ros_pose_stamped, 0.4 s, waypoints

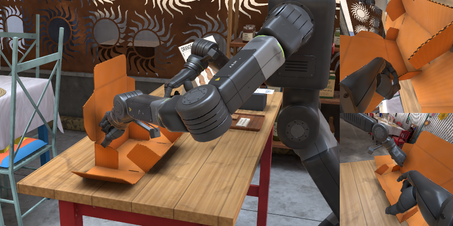R 336 47 152, -13 27 -95, 79 61 7, 58, tips 15 -3 124, 15 97 125, 6 43 74, -10 40 66, -21 39 59. L 518 218 75, 61 9 -78, -16 99 -1, 0, tips 17 -41 106, 19 -50 107, 7 -45 63, -10 -43 56, -22 -42 51. Base. Camera -70 1402 574, 29 -91 -29, -95 -31 0
right_pose: {position: {x: 0.3356, y: 0.0475, z: 0.1521}, orientation: {x: -0.431, y: -0.889, z: -0.096, w: 0.118}}
right_gripper: {position: 0.0584}
right_thumb: {thumb_x: 0.0153, thumb_y: -0.0033, thumb_z: 0.1244}
right_index: {index_x: 0.0151, index_y: 0.0968, index_z: 0.1252}
right_middle: {middle_x: 0.0065, middle_y: 0.0433, middle_z: 0.0740}
right_ring: {ring_x: -0.0102, ring_y: 0.0401, ring_z: 0.0663}
right_little: {little_x: -0.0214, little_y: 0.0393, little_z: 0.0591}
left_pose: {position: {x: 0.5175, y: 0.2175, z: 0.0747}, orientation: {x: -0.075, y: 0.941, z: 0.023, w: 0.328}}
left_gripper: {position: 0.0000}
left_thumb: {thumb_x: 0.0172, thumb_y: -0.0411, thumb_z: 0.1062}
left_index: {index_x: 0.0194, index_y: -0.0504, index_z: 0.1073}
left_middle: {middle_x: 0.0069, middle_y: -0.0451, middle_z: 0.0626}
left_ring: {ring_x: -0.0102, ring_y: -0.0432, ring_z: 0.0558}
left_little: {little_x: -0.0221, little_y: -0.0419, little_z: 0.0509}
base: {forward: 0.0000, left: 0.0000, turn_left: 0.000}

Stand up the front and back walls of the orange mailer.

right_pose: {position: {x: 0.3489, y: 0.0123, z: 0.1542}, orientation: {x: -0.500, y: -0.820, z: -0.163, w: 0.227}}
right_index: {index_x: 0.0152, index_y: 0.0970, index_z: 0.1252}
right_middle: {middle_x: 0.0058, middle_y: 0.0440, middle_z: 0.0735}
right_ring: {ring_x: -0.0104, ring_y: 0.0403, ring_z: 0.0656}
right_little: {little_x: -0.0215, little_y: 0.0396, little_z: 0.0585}
left_pose: {position: {x: 0.5165, y: 0.2184, z: 0.0680}, orientation: {x: -0.074, y: 0.943, z: 0.025, w: 0.325}}
left_thumb: {thumb_x: 0.0203, thumb_y: -0.0590, thumb_z: 0.0943}
left_index: {index_x: 0.0235, index_y: -0.0343, index_z: 0.0954}
left_middle: {middle_x: 0.0069, middle_y: -0.0451, middle_z: 0.0625}
left_ring: {ring_x: -0.0104, ring_y: -0.0435, ring_z: 0.0556}
left_little: {little_x: -0.0218, little_y: -0.0419, little_z: 0.0509}
base: {forward: 0.0000, left: -0.0002, turn_left: 0.000}
